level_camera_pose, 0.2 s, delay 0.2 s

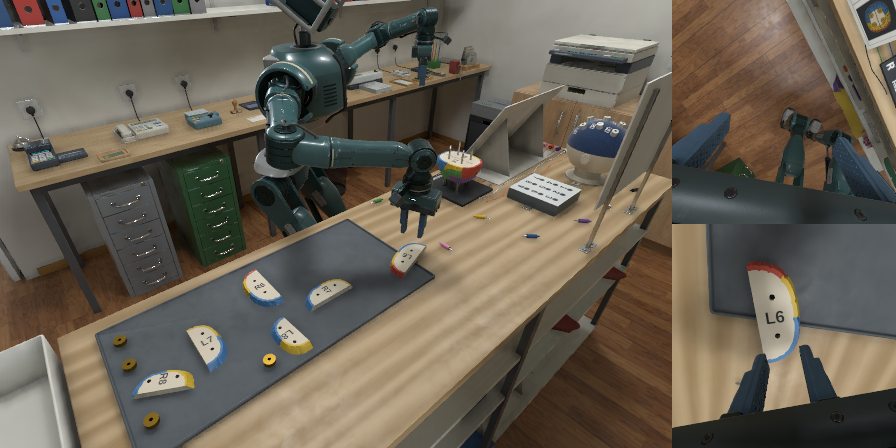R 185 558 801, 1 100 4, -87 -1 50, 34. L 323 358 1535, 0 100 0, -12 0 -99, 110. Base. Camera 642, -1 56 83, 100 2 0
R546640450501600504413499550034 L581589634500600500488500401110 B500500500

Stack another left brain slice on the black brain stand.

R542646444504600505418500558065 L581590634
